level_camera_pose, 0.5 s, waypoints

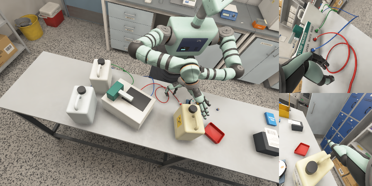R 348 596 332, 23 97 10, 39 0 -92, 25, tips 47 87 62, 22 121 81, 4 129 86. L 304 801 502, 11 97 -22, 98 -7 18, 28, tips 12 -19 105, 20 -60 105, 5 -60 105. Base. Camera 853, 9 85 52, 99 -11 0
R587649333523597510539500408025t500500500i500500500m500500500 L576700376511597478598493518028t500500500i500500500m500500500 B500500500

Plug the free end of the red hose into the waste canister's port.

R587649333523597510539500408026i500501499m500499500 L589701367513598482592495540020t501495500i500502500m500502500
